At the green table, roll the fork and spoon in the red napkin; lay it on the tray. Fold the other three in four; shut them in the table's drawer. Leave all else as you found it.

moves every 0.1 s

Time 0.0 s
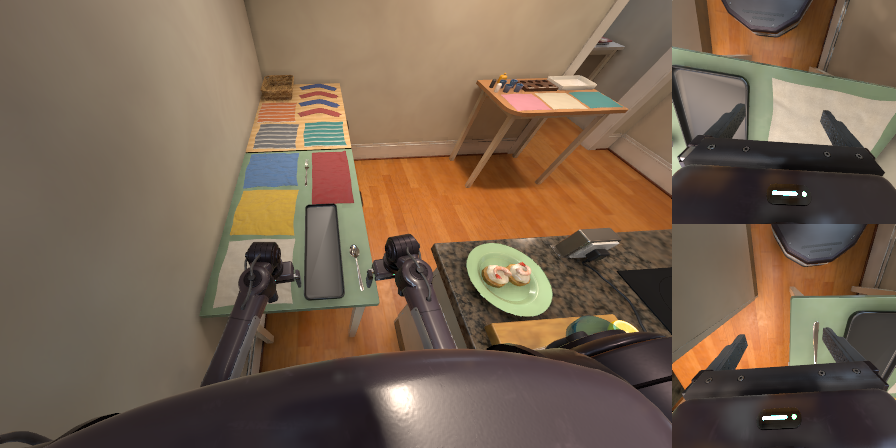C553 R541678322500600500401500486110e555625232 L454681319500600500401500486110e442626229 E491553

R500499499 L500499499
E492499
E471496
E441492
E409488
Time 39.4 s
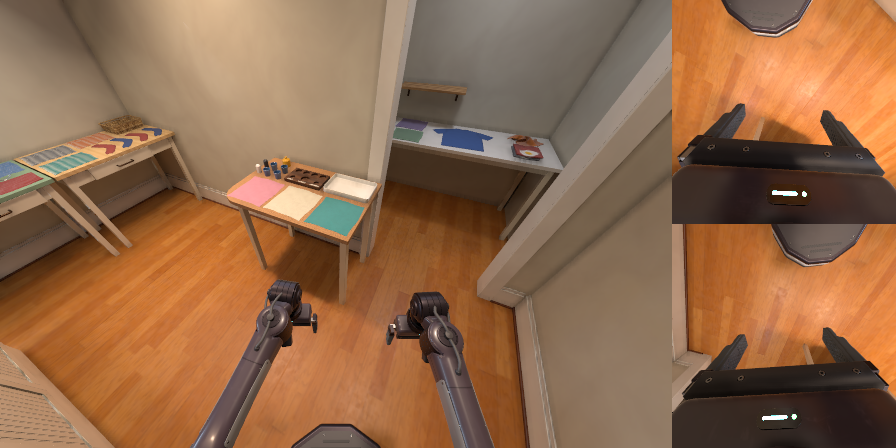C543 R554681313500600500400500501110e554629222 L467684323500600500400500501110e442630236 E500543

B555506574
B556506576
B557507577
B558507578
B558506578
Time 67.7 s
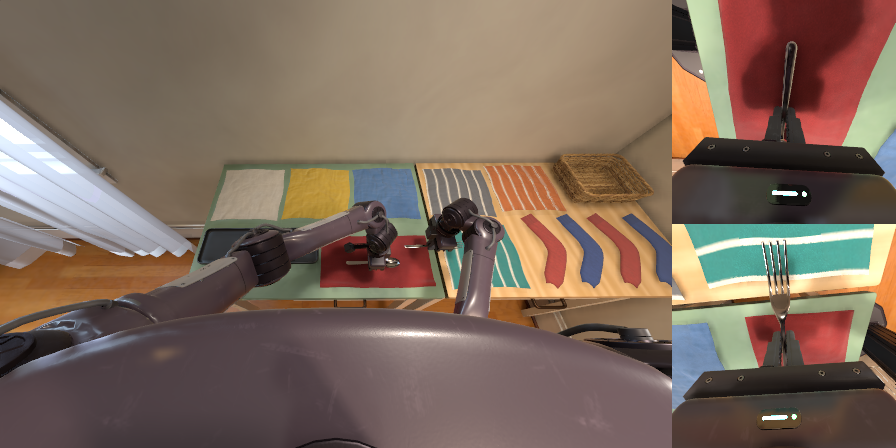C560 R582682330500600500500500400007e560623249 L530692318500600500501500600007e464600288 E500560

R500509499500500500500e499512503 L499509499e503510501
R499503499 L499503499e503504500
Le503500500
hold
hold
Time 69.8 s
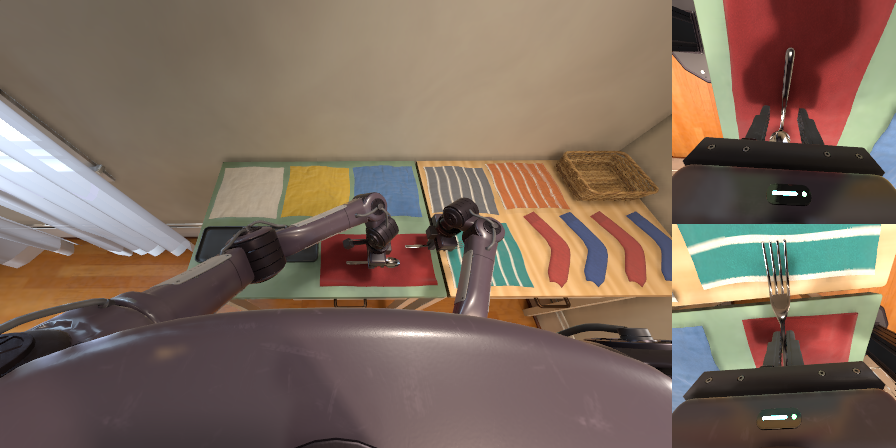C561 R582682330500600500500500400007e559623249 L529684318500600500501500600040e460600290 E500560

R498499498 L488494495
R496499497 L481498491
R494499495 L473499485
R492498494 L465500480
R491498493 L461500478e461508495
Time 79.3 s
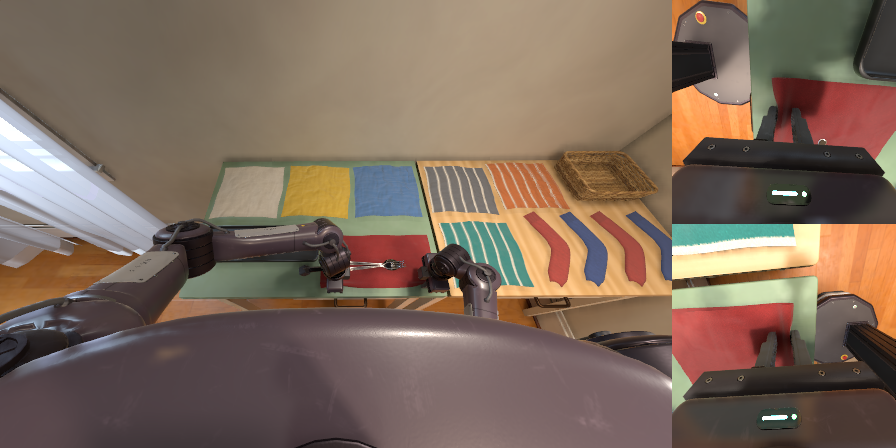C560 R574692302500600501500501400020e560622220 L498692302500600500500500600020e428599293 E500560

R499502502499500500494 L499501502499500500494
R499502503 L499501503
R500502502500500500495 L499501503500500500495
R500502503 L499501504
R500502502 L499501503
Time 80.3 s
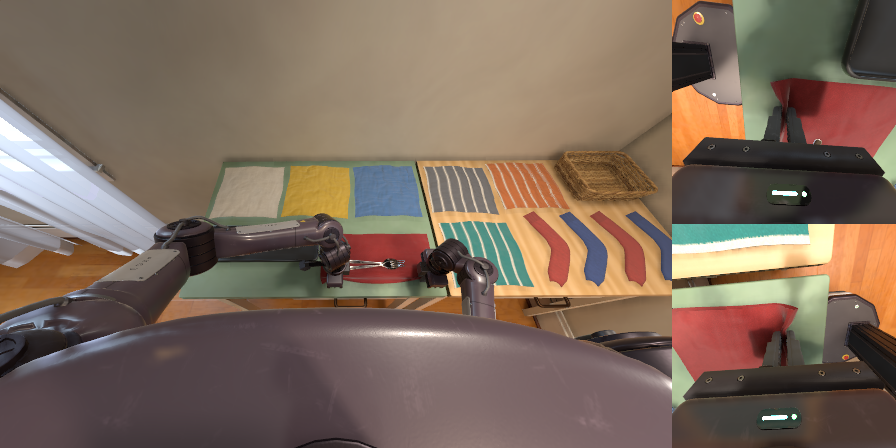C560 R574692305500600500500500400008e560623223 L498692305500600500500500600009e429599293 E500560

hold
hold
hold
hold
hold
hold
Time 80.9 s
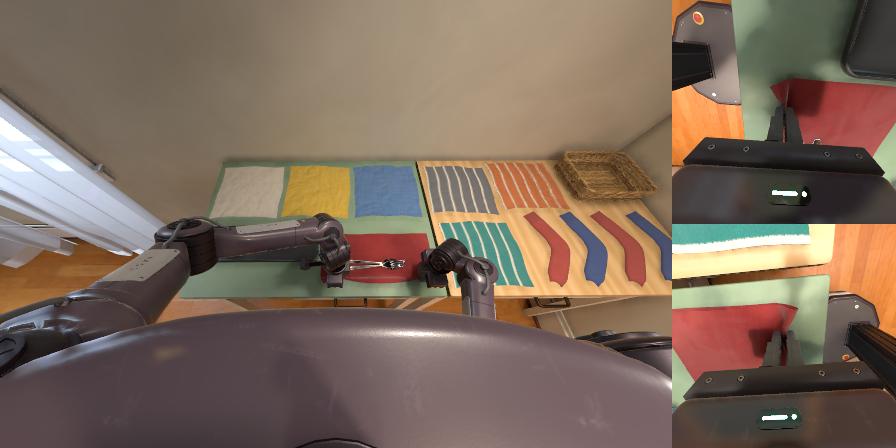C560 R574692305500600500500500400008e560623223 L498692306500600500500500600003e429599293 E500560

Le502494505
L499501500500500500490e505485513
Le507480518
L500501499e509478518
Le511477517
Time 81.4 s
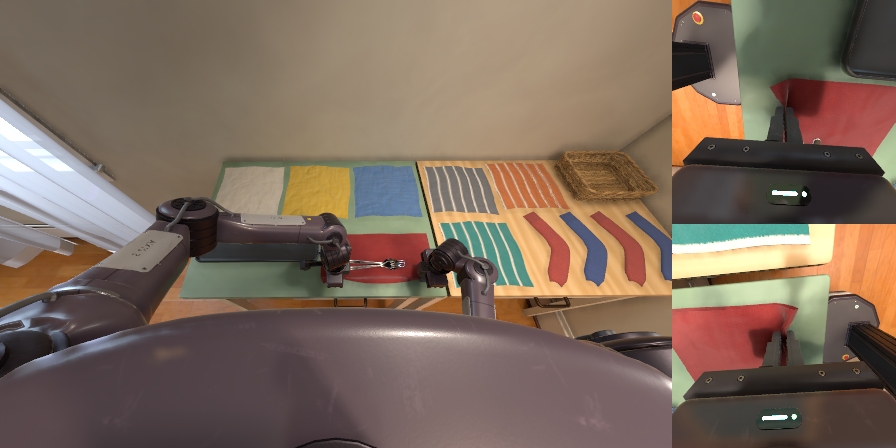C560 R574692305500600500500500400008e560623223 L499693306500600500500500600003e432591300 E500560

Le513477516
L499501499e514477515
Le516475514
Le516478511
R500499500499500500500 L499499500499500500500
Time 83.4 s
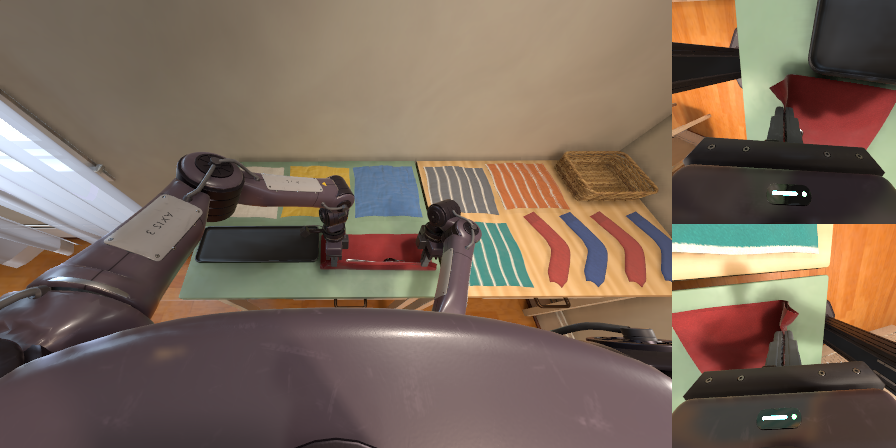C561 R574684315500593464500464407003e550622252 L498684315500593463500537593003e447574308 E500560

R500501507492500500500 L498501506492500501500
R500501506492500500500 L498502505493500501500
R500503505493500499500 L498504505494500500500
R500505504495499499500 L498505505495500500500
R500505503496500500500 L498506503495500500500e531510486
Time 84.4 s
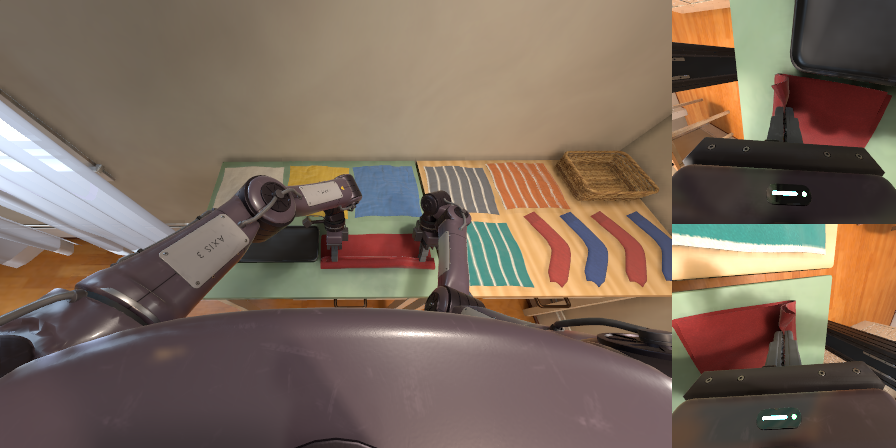C561 R574687319499587450500450413003e557619264 L498687320500586450501550586003e467580301 E500560

R499500498
hold
R499500499500500500528 L498499497500500500528
R499499499
hold
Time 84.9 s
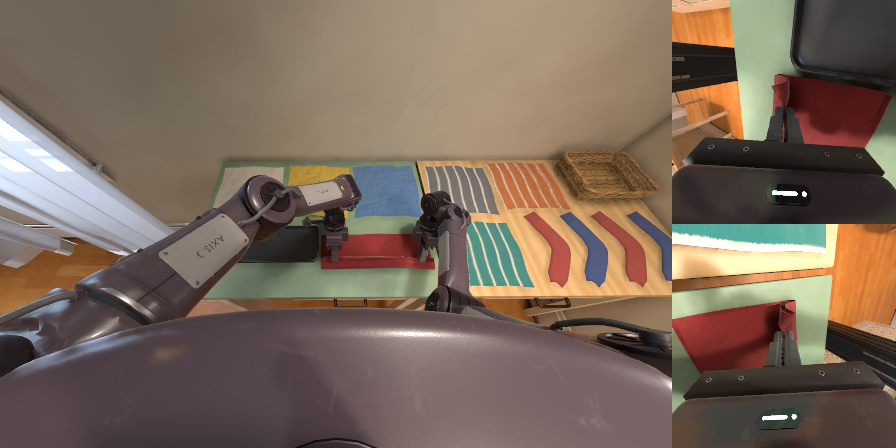C561 R574687319499587450500450413008e557619264 L498687320500586449500551586011e467580301 E500560

hold
hold
hold
R499499500501500499500 L498499498501500500500
R499500501502500499500 L498499500502500500500
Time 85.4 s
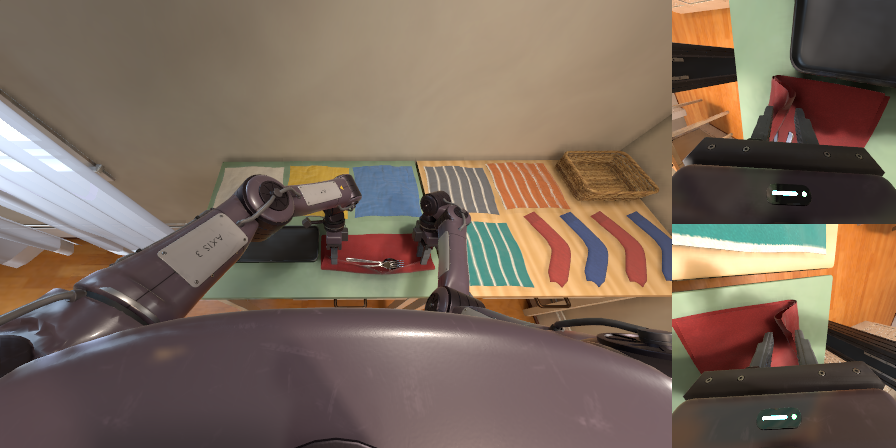C561 R574687319500587451500451413031e557619264 L498687320500587450500550587031e467580302 E500560

R499500503504500500500 L498500502504500500500
R499501506506500500500 L498501504506500500500
R499501507507500500500 L498501506507500500500
R499501508508500500500 L499501507508500500500
R499501508508500500500 L499501507508500500500
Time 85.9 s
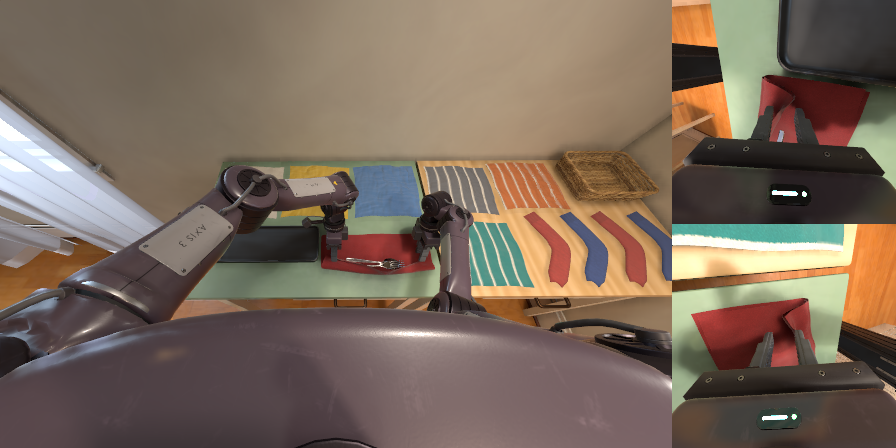C561 R574688323500592462500462408031e557620262 L498688324499592461500539592031e460578305 E500560

R499500508507500500500 L499500507507500500500
R499500508507500500500 L499500508507500500500
R500501509508500500500 L499500509508500500500
R500500509508500500500 L499500509508500500500
R499500509508500500500 L499500509508500499500
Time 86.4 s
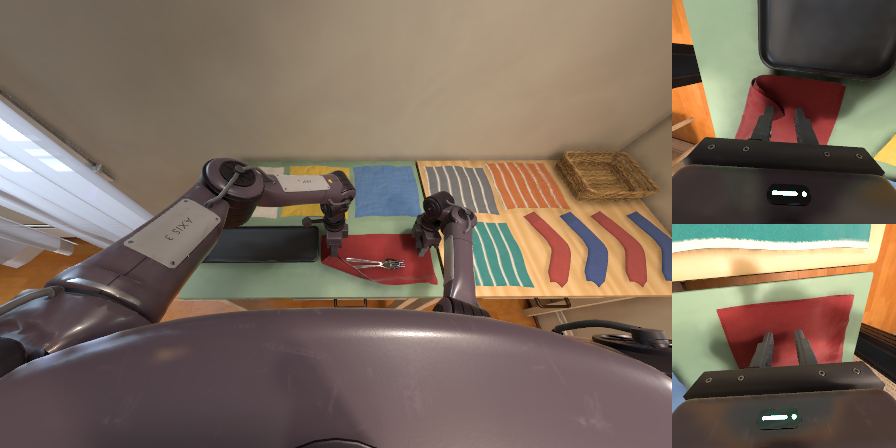C561 R574689329500597475500475403031e559621259 L498689329499597475501525597031e454575307 E500560

R499499510508500500503 L498499510508500500503
R498497511508500500500 L499498510508500500500
R498496511508500500504 L500496510508500500505
R498494511509500500500 L500494512509500500500
R497493512509500500507 L500493512509500500507
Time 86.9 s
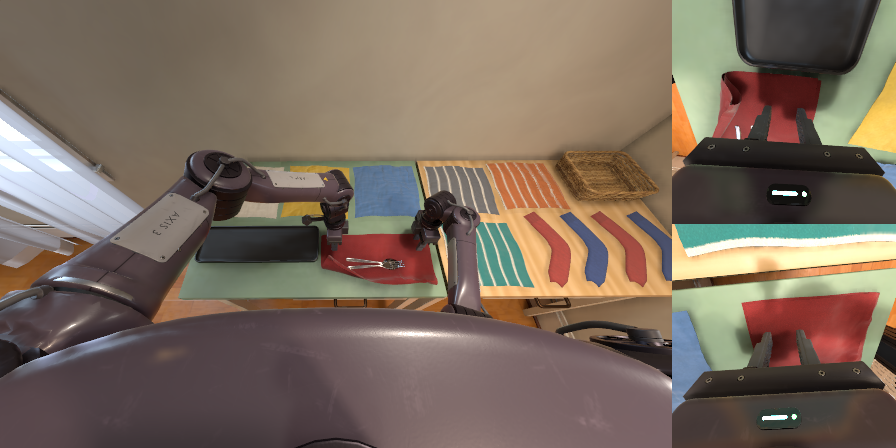C561 R573687335500600491500491400038e561621256 L498687336499600491501509600038e450573308 E500560

R497493512508500500500 L500493511508500499500
R498494511506500500500 L500494510506500499503
R498495509504500500500 L500495510504500500500
R498497509503500500500 L500497510
R499499509 L499500509501500500500
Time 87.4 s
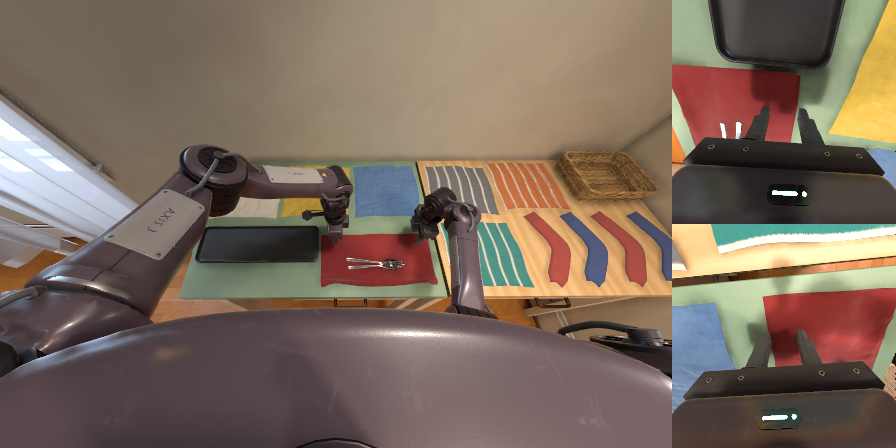C561 R573685342500600500500500400038e563621256 L498685343500600499501501600041e449571309 E500560

R500501508500500500503 L499502507
R499501506 L499502505
R499501502 L499501503
hold
R499499499
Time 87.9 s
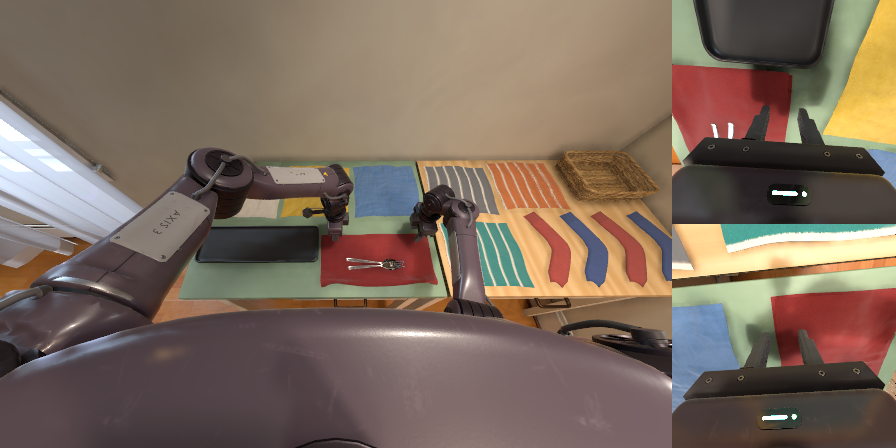C561 R573686344500600500500500400041e565620259 L499686345500600499501501600041e451572308 E500560

hold
hold
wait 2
R499498495 L499499495
R499498490 L499498490
R498497484 L499497484
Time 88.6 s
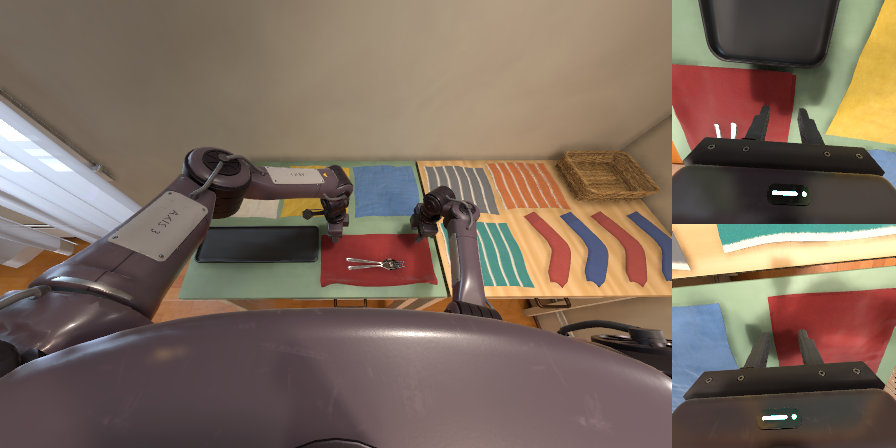C561 R573686342500600500500500400041e564621257 L499686343500600499501501600041e449571309 E500560

R498496478 L500496478
R498495474 L501496473
R497496470 L500496471
R497496468 L500496469
R498496468 L501496468
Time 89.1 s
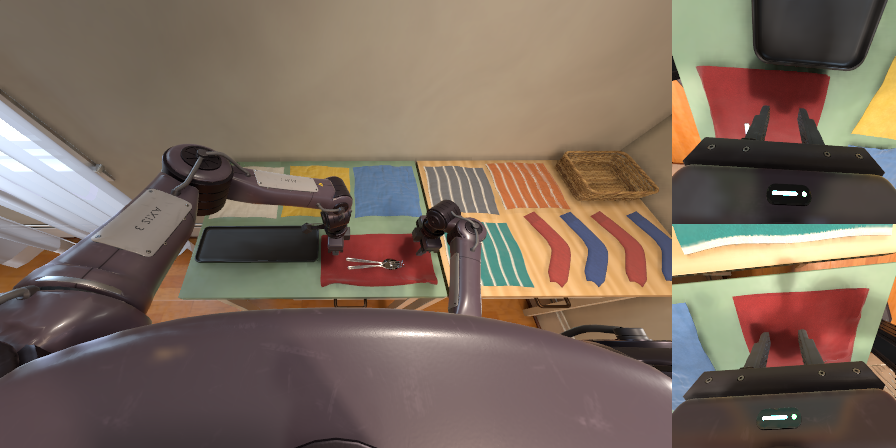C561 R572684328500600500500500400041e558624245 L499684329500600500500500600041e442571310 E500560

R498497469500500500500 L501497469
R497498471 L501498470e496500500
R497499471 L501500471e498500500
R497501471 L501500471
R497501471 L502501470
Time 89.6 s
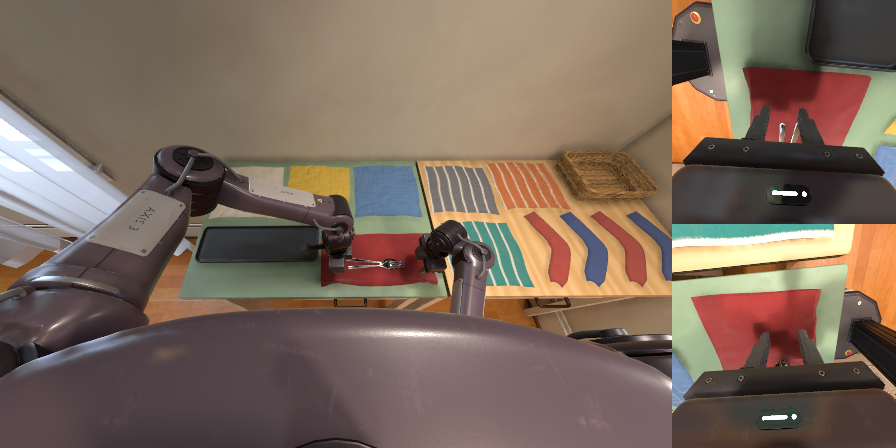C561 R571684312500600500500500400041e551624230 L500684312500600500500500600041e439571310 E500560

R497501472 L502502471
R498502476 L501503476
R498503482 L500503483
R498505490 L500504490
R499507495 L500507494
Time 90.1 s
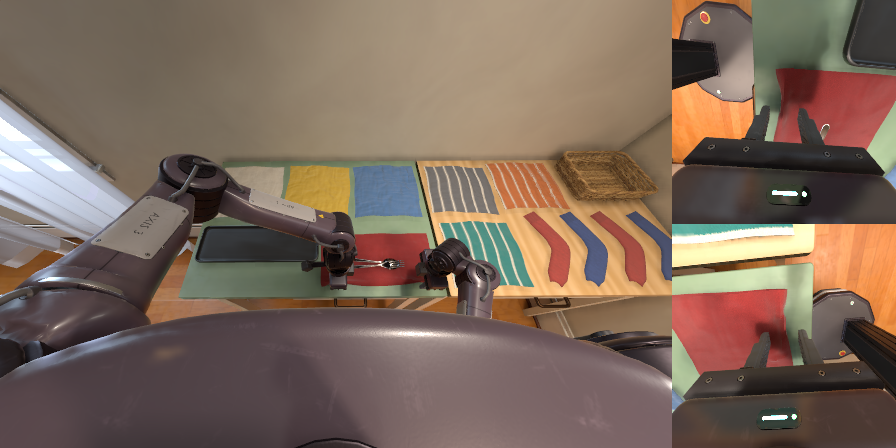C560 R570685301500600500500500400041e551622221 L501685302500600500500500600041e440575309 E500560

R500509497 L500509497
R500510497 L500510498
R499511498 L499511497
R499510498 L499510497
R499507498 L499507499
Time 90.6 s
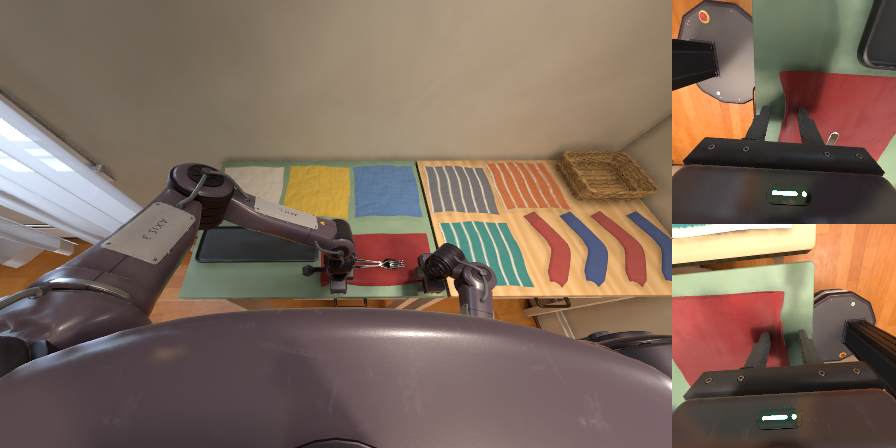C560 R570691300500600500500500400041e559622218 L501691301500600499501501600041e441578307 E500560

R499505498 L499505499
hold
hold
hold
R500502499499500500493 L499501499500500500493
hold
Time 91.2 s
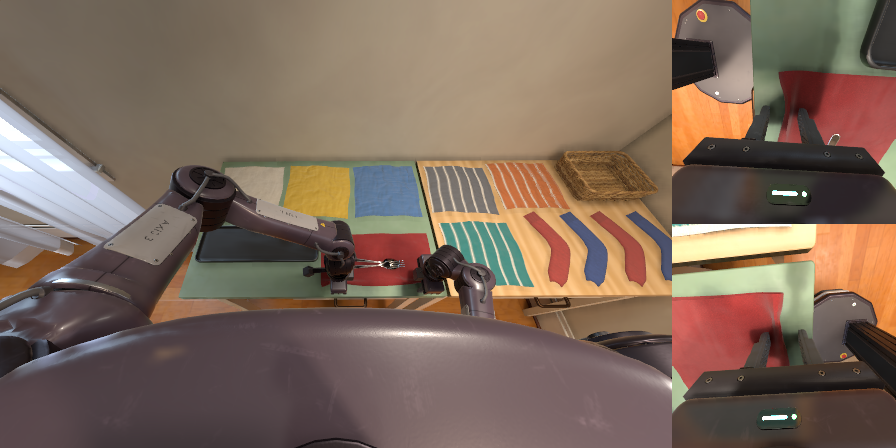C560 R570692301500600500500500400041e561621218 L501692301500600500501500600041e441579307 E500560

hold
hold
hold
hold
R499502498500500500493 L499501499499500500493
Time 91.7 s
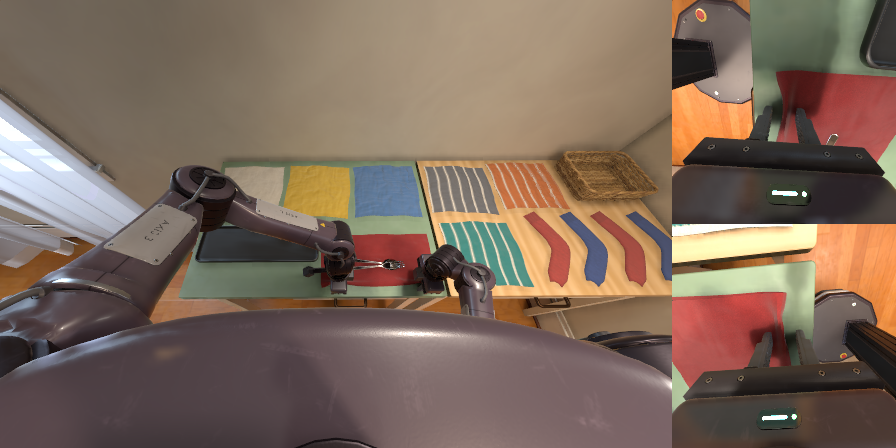C560 R570692301500600500500500400034e561622218 L501692301500600500500500600034e441579307 E500560

R499502499 L499501500
R500502500499500500493 L499501501500500500493e503498501
R499502502 L499501502
R499502502499500500494 L499501502500500500494
R499502503 L499501504
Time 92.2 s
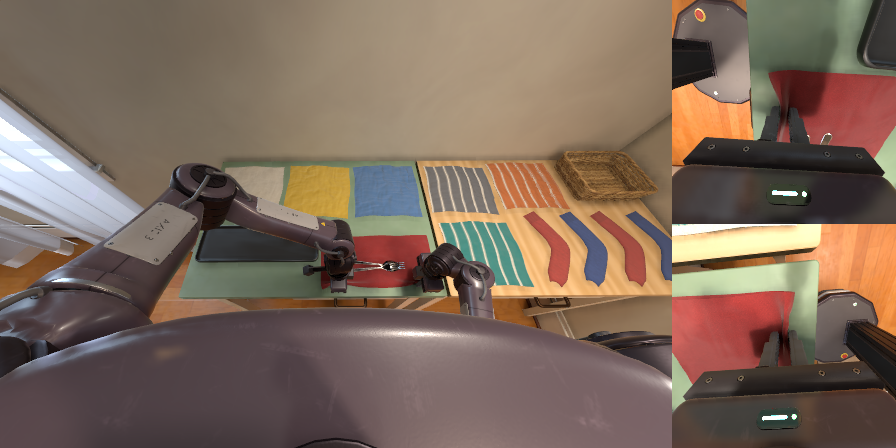C560 R570692302500600500500500400013e561622219 L501692302500600500501500600014e442578308 E500560

R499502502499500500495 L499501504499500500495
R499502503 L499501504
R499502502 L499501503
R500502503 L499501504
R500502503 L499501504
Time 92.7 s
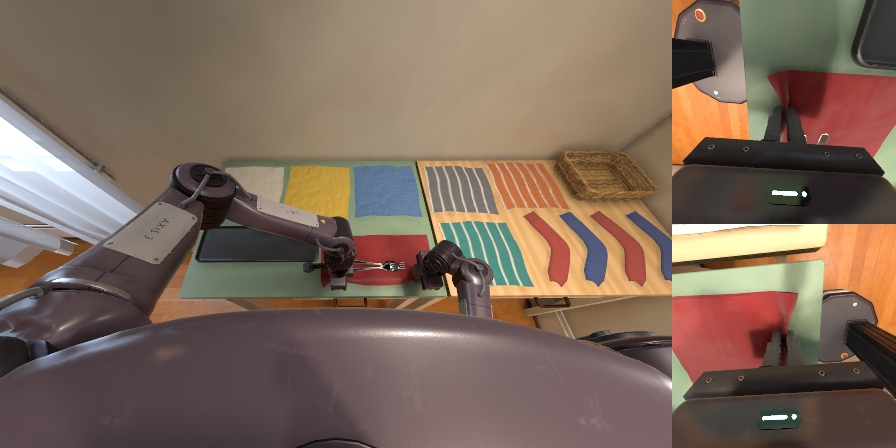C560 R570692304500600500500500400008e561622222 L501692304500600499501501600008e442578308 E500560

R499502503 L499501504
R499502503 L499501504
hold
hold
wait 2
R500499500 L499499501
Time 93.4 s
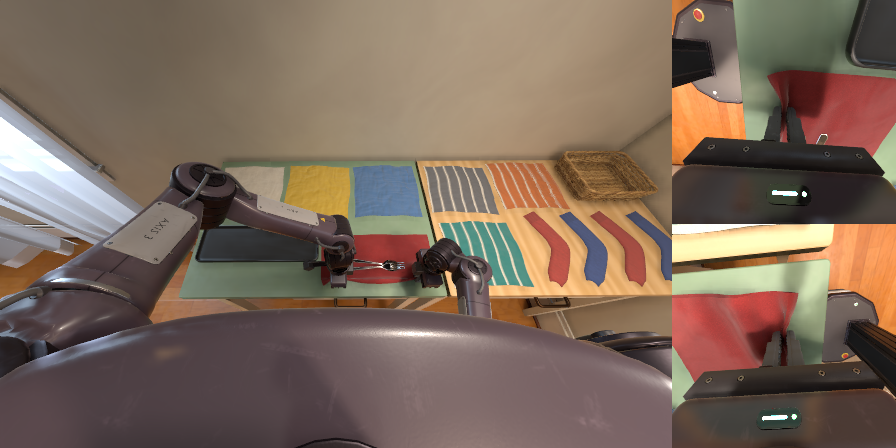C560 R570692305500600500500500400008e561623223 L501692305500600499501501600008e442578308 E500560

R500496501 L498496501
R500492502 L498492502
R499489502501500500500 L498489502
R499490502 L498490501
R500492502 L499492502
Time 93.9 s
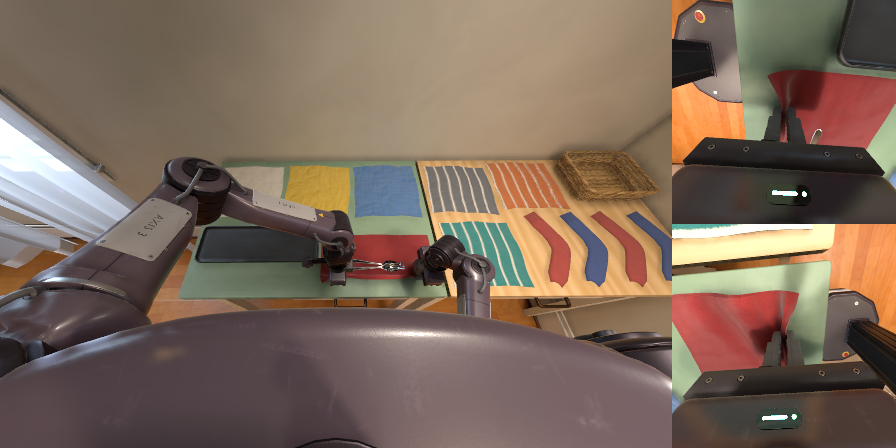C560 R570688306500600500500500400008e556623223 L501688306500600499501501600008e440575308 E500560

R499495504 L500495505
R500497507 L499497507
R500498508 L499498508
R499498508 L499499508
R499499508 L499499507
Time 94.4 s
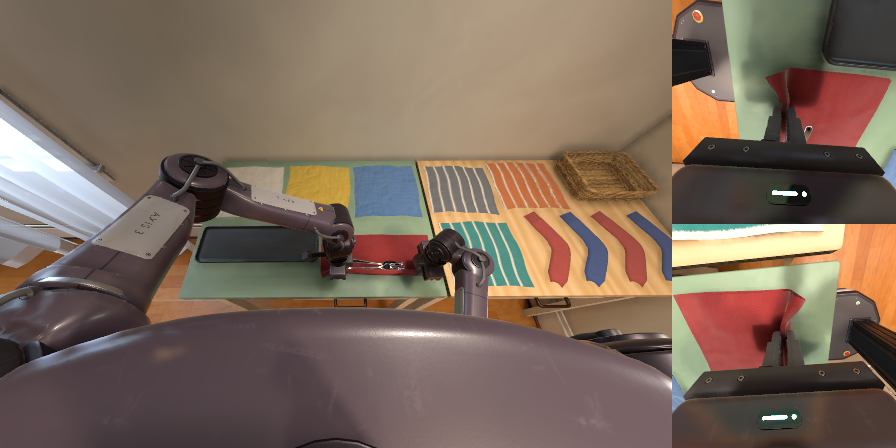C561 R570687310500600500500500400008e555624227 L501687310500600499500501600008e440574309 E500560

R499499507 L499500507
R500500505 L499501505
R500502503 L499502503
R499504502 L499504502
R499505502 L499506502
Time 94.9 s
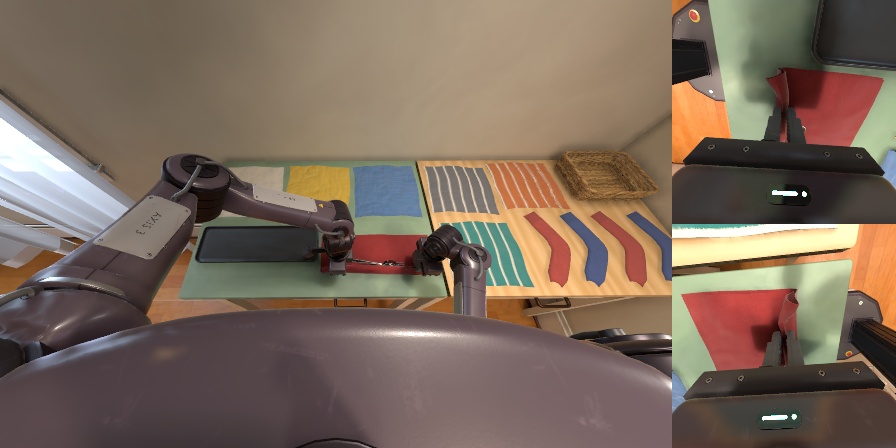C561 R570688313500600500500500400008e557624230 L501688313500600499501501600008e441574309 E500560

R500506501 L499506501
R500506500 L499506501
R499506499 L499506500
R500506499 L499506498e505501499
R500505499 L499505498
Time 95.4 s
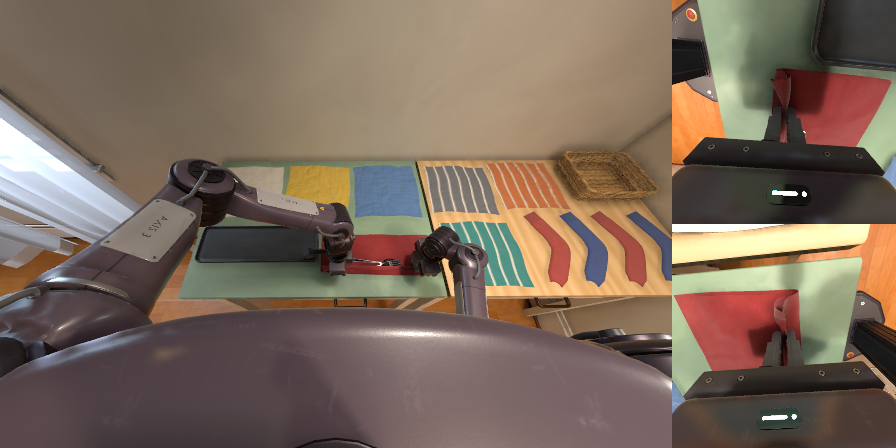C561 R570692313500600500500500400008e561624230 L501692314500600499501501600008e442576308 E500560

R499504498 L500504499
hold
hold
R500503500499500500509 L499503501500500500509
R499503501499500500517 L499503502500500500517
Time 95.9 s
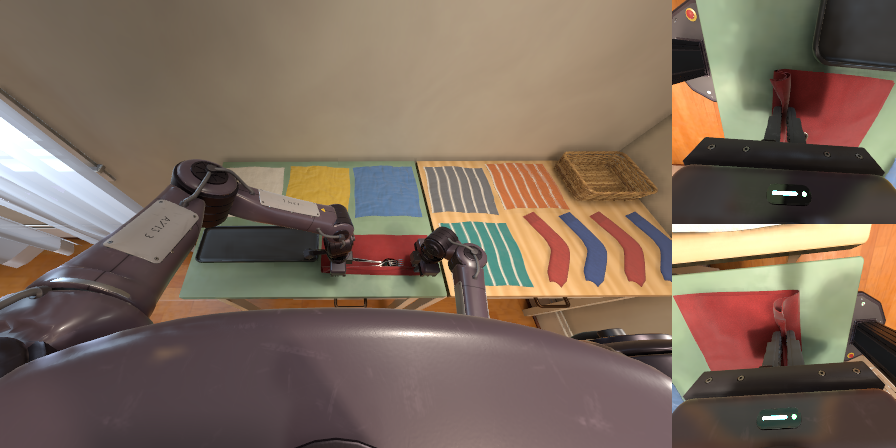C560 R570693314500600500500500400008e562624231 L501693314500600499501501600008e443577308 E500560

R499503503 L499502504
R500503504500500500520 L499502505501499500523
R500503503 L499502503
R500503502500500500507 L499502502500500500508
R500503503 L499502504
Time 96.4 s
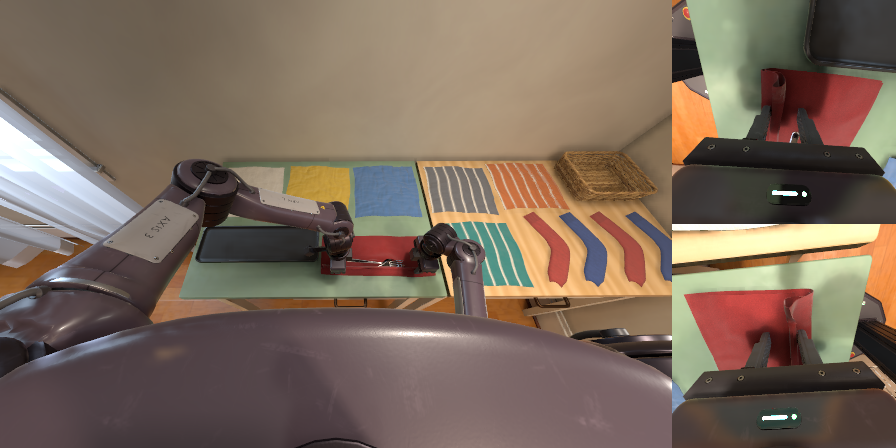C560 R570692317500600499500499400040e562624234 L501693317500600499500501600040e443577308 E500560

R500503503 L499502504
hold
hold
hold
R499501501 L499500501
R499499501 L499499502
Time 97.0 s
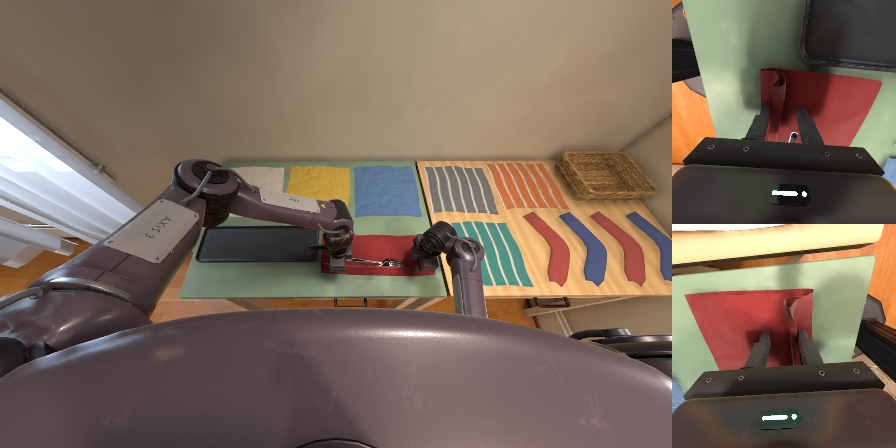C560 R570692318500600499499499400040e562624235 L501693318500600499500501600040e444576309 E500560

R500497502 L500497502
R500496502 L500495502
R499496503 L500496502
R499497503501500500500 L499498503
R499498505 L499498506
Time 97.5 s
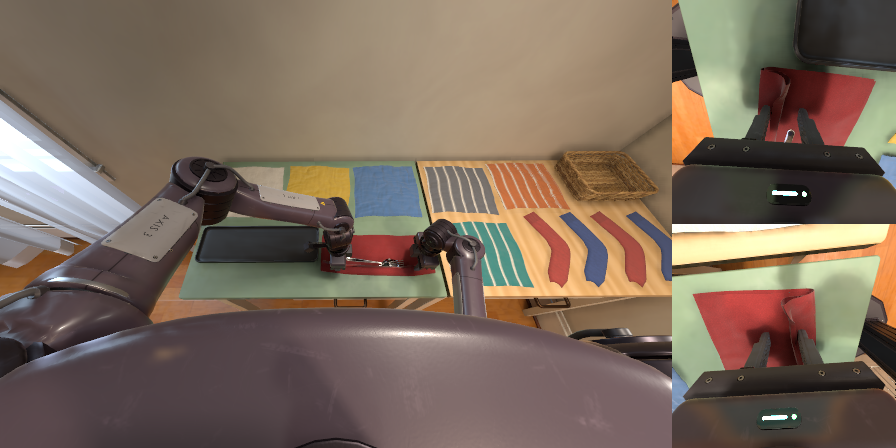C561 R570691319500600500500500400040e561624235 L501691319500600499500501600040e443576308 E500560

R499499507 L499499508
R499499508 L499499508
R499499508 L499499507
R499499506 L500499506
R499499504 L500500504
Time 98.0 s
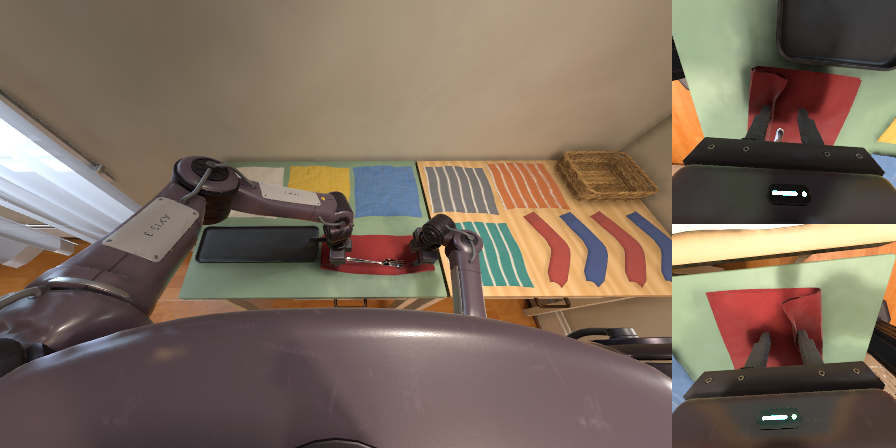C561 R570691323500600500500500400040e562624239 L501691324500600499500501600040e444575308 E500560

R499500502 L499501502
R499501501 L499501500
R499501501 L499501500
R499501500 L499502500
hold
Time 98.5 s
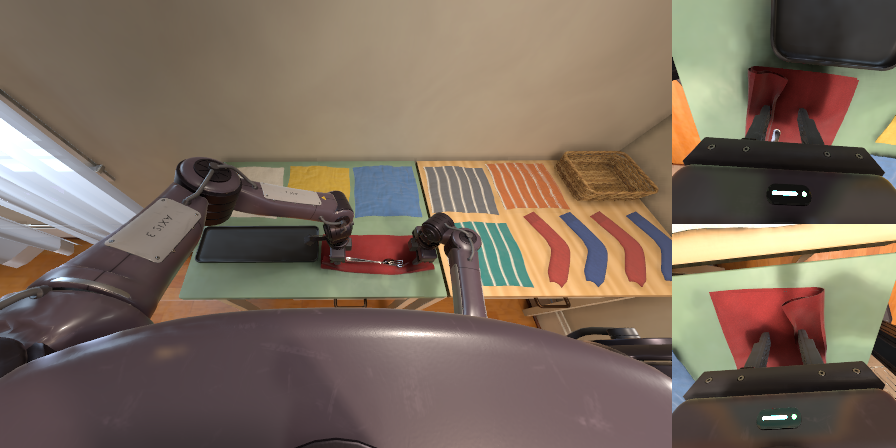C561 R570692324500600500500500400040e563624240 L501692325500600499500501600040e445576308 E500560

hold
hold
L499498499
R499498499 L499497499
R499496499 L499496499
R499494498 L499495498
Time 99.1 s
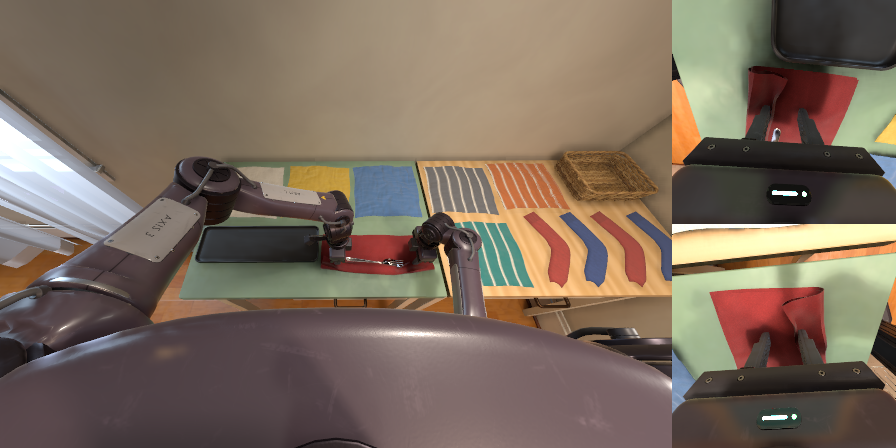C561 R570691324500600500500500400040e563624240 L501691325500600499500501600040e444575308 E500560

R499493498 L499494498
R499493498 L499493498
R500493498 L499493498
R499494498 L499494498
R499496499 L499496498
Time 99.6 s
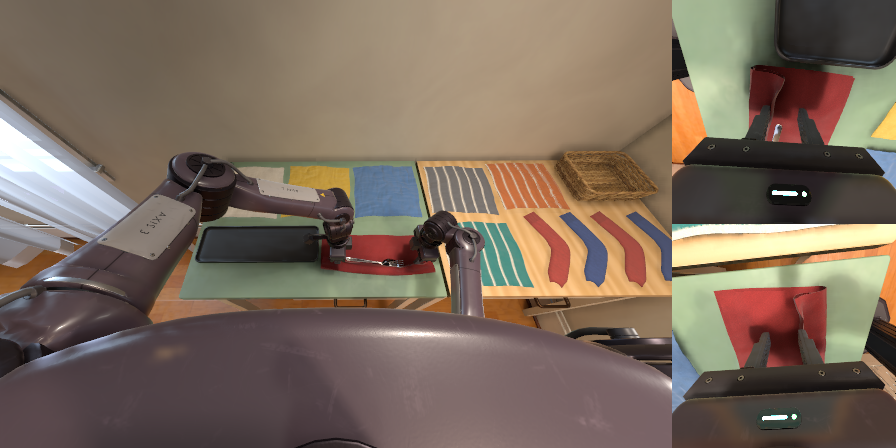C561 R570688324500600500500500400040e560624240 L501688324500600499500501600040e443574309 E500560

R500497499 L499497499
hold
R499498499
hold
hold
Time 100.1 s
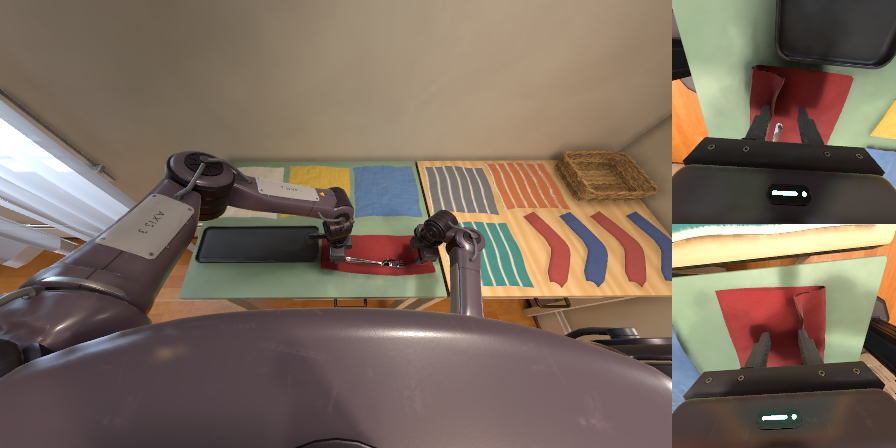C561 R570687324500600500500500400040e559624240 L501687324500600499500501600040e443573309 E500560

R499498501 L499498501
R499497504 L499497504
R499496507 L499496507
R499495510 L500495509
R499496511 L500496511
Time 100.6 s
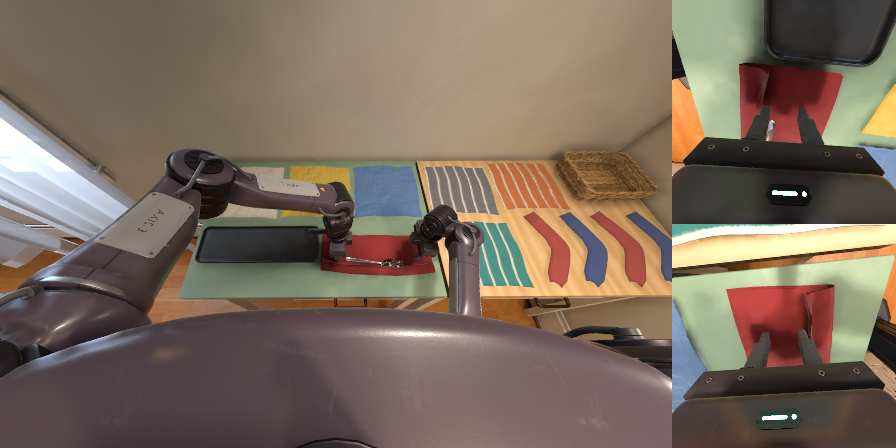C561 R570686328500600500499500400040e559624243 L501686328500600499500501600040e443572309 E500560

R499497512 L499497512e509496502
R500498513 L499499513
R500500514 L499500514
R499502516 L499502516
R499502517 L499503517
